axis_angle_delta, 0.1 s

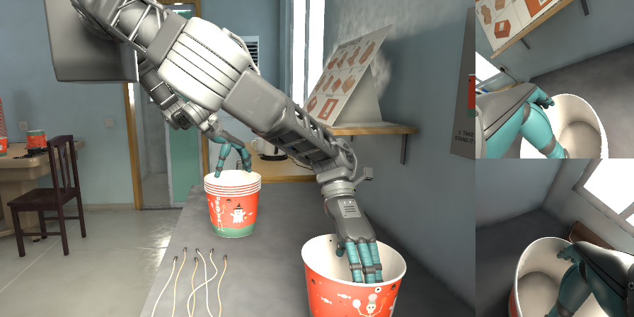R 459 -488 109, 1 1 -100, -19 -98 -1, 96, tips 10 -19 120, 23 118 119, 3 128 119, -16 127 113. L 347 -18 200, 0 0 -100, -95 -30 0, 96, tips 15 12 123, 21 -104 125, 4 -106 125, -13 -107 122. Base. Camera 101 -958 453, 26 94 -21, 96 -27 -2

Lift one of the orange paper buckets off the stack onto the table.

right position: 0.0 0.0 0.0; rotation: -0.94 -0.30 0.15 0.1; thumb: 0.1 0.0 0.0; index: -0.1 -0.3 0.2; middle: 0.1 -0.5 0.2; ring: 0.1 -0.5 0.2
left position: -0.1 0.2 -3.1; rotation: -0.17 -0.96 0.22 0.1; thumb: 0.0 0.0 0.0; index: 0.0 -0.2 0.0; ring: 0.0 0.0 0.0
base: 0.0 0.0 0.0
